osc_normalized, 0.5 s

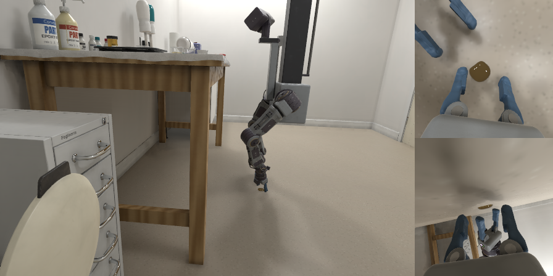R 97 -67 29, 2 82 -57, -100 3 0, 60. L 99 25 31, -20 -38 -90, -62 76 -19, 56. Base. Camera 342 1509 765, 8 -96 -28, -100 -9 3

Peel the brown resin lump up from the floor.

[0.000, 0.000, 0.000, 0.000, 0.000, 0.000, -0.66, 0.000, -0.040, -0.009, 0.226, -0.228, -0.483, -0.55, 0.000, 0.000, 0.000]
